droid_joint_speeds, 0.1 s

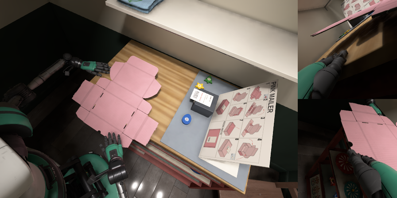R joints 45 54 -62 136 56 -57 0, 323 -19 808, 1 7 -100, 30 95 7, 28, tips 55 104 74, 26 141 100, 4 154 102, -17 144 99, -40 123 85. L joints 21 56 0 60 120 -68 -86, 527 480 791, 34 -33 -88, -64 61 -48, 30, tips 56 -104 74, 27 -143 98, 4 -154 102, -18 -145 97, -40 -123 85. Torso joints 206. Base. Camera 343 -215 1640, 35 36 -87, 78 -62 6

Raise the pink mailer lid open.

[0.01, -0.02, 0.00, -0.03, 0.02, 0.00, -0.02, 0.69, 0.000, 0.000, 0.000, 0.000, 0.000, 0.000, -0.005, -0.012, 0.019, 0.000, 0.000, 0.000, 0.000, 0.000, 0.000, 0.04, -0.13, -0.12, 0.28, -0.17, 0.25, 0.23, 0.69, -0.010, -0.001, -0.001, -0.002, 0.008, 0.014, 0.000, 0.000, 0.000, 0.000, 0.000, 0.000, 0.000, 0.000, 0.000, 0.000, 0.000, 0.000, 0.00]
